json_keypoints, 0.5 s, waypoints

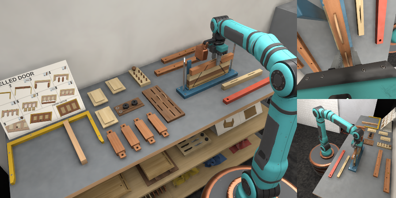R 649 -98 158, 0 0 -100, -99 -13 0, 26. Base. Camera -309 616 915, 72 -22 -66, -35 -93 -8
{"arm": {"points": [648.8, -97.7, 278.3, 671.5, -95.0, 158.3, 626.2, -101.0, 158.3]}, "base": [0.0, 0.0, 0.000]}

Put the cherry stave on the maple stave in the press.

{"arm": {"points": [667.8, -95.5, 273.8, 677.7, -94.5, 153.8, 657.9, -97.0, 153.8]}}
